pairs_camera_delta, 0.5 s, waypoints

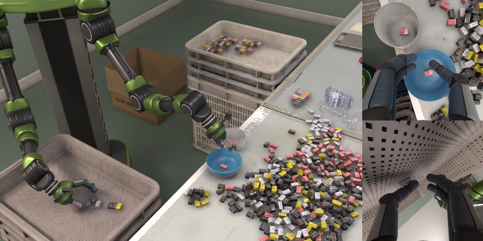R -343 288 1554, 83 16 53, -9 -90 42, 16, tips 0 -16 145, 12 16 147, -12 16 147. L 178 99 1563, 43 58 69, 53 46 -71, 25, tips 0 22 145, 12 -20 146, -12 -21 147. Camera 1880, -6 -79 -61

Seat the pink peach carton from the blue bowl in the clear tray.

R: position x=+0 y=+2 z=+2 rotation rx=+0.2 ry=-0.1 rz=+0.1 grip=+5 thumb thumb_x=+0 thumb_y=-5 thumb_z=+1 index index_x=+0 index_y=-1 index_z=-1 middle middle_x=+0 middle_y=-1 middle_z=-1 | L: position x=-13 y=+34 z=-17 rotation rx=-0.2 ry=+0.2 rz=+0.0 grip=-1 thumb thumb_x=+0 thumb_y=+0 thumb_z=+0 index index_x=+0 index_y=+0 index_z=+0 middle middle_x=+0 middle_y=+0 middle_z=+0
